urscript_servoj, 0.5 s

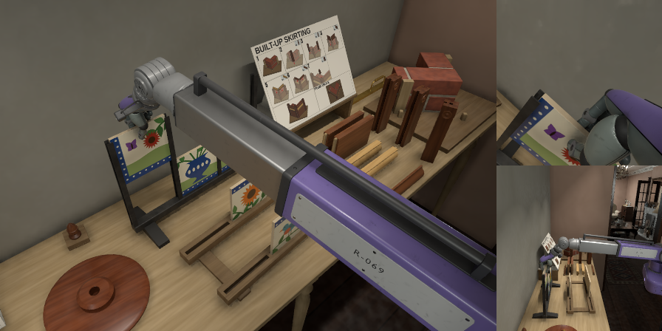R joints -23 96 232 -4 -57 3, 812 329 337, 6 -3 -100, 93 36 4, 3, tips 16 38 121, 23 57 122, 6 56 123, -7 28 68, -17 29 62. Torso joints 708. Base. Camera 30 384 904, 67 -30 -68, -41 -91 0
servoj([-0.4065, 1.6790, 0.232, -0.0785, -0.9915, 0.0460])
rq_move(246)
set_thumb([0.016, 0.038, 0.121])
set_index([0.023, 0.057, 0.122])
set_middle([0.006, 0.056, 0.123])
set_ring([-0.007, 0.028, 0.068])
set_little([-0.017, 0.029, 0.062])
set_torso([0.708])
set_base([0.000, 0.000, 0.0000])

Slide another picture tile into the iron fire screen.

servoj([-0.4064, 1.5146, 0.228, -0.0892, -0.8266, 0.0644])
rq_move(255)
set_thumb([0.019, 0.062, 0.109])
set_index([0.022, 0.048, 0.119])
set_middle([0.005, 0.043, 0.116])
set_ring([-0.008, 0.028, 0.065])
set_little([-0.015, 0.030, 0.064])
